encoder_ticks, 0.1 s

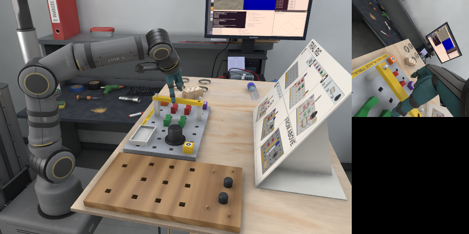R joints -65 -4 -41 86 31 72 -71, 385 239 100, 17 5 -98, 3 100 5, 57, tips 13 -9 104, 13 85 105, 5 36 67. Torso joints 509. Base. Camera 576 -590 438, -21 87 -44, 97 23 -1
1305,2006,1583,3030,2399,2863,1244,57,13,-9,104,13,85,105,5,36,67,509,0,0,2048

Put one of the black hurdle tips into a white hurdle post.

1305,2006,1582,3030,2399,2863,1244,60,13,-11,104,13,88,104,5,36,63,509,0,0,2048
